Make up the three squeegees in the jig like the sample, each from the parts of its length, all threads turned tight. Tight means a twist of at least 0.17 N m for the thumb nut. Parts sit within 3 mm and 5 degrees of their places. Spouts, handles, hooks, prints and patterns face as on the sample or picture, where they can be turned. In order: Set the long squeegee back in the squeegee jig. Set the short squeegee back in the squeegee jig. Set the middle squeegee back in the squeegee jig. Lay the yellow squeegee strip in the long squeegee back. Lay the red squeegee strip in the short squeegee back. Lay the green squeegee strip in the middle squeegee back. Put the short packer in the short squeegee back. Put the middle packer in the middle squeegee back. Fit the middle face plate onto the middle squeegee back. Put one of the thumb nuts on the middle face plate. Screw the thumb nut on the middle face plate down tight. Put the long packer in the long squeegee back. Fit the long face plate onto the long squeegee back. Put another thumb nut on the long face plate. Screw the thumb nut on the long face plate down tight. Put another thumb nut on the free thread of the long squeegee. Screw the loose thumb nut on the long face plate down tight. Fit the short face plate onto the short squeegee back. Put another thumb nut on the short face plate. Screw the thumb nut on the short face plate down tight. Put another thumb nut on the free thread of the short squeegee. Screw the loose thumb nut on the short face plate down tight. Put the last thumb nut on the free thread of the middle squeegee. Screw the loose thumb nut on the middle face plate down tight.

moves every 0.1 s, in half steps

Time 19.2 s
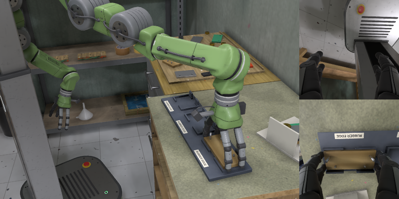C530 R543642421501600500475500597126t519430647i518574646m482574646r482430647e483570469 L369729595464591478554500416126t518574647i518426647m482426647r482574647e349612588

Rt500498500i500501499m500501499r500498500
Rt500498500i500502499m500502499r500498500
Rt500496499i500503499m500503499r500497500
Ri500502499
hold
Rt500498499r500497499
hold
Rr500497498
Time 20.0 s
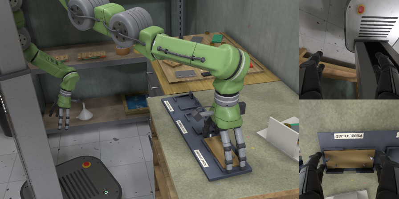C530 R543642421501600500474500597126t519424646i518577645m482577645r482424646e483570469 L369729595464591478554500416126t518574647i518426647m482426647r482574647e349612588

Rt500499499
hold
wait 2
R499494501
R499486501
R497470500
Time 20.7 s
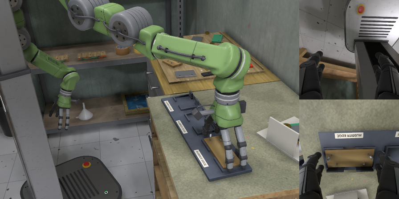C530 R543641421501600500475500597126t519423645i518577645m482577645r482423645e483569469 L369729595464591478554500416126t518574647i518426647m482426647r482574647e349612588

R496452502
R496446502
R497456503
R497474503
R499488501
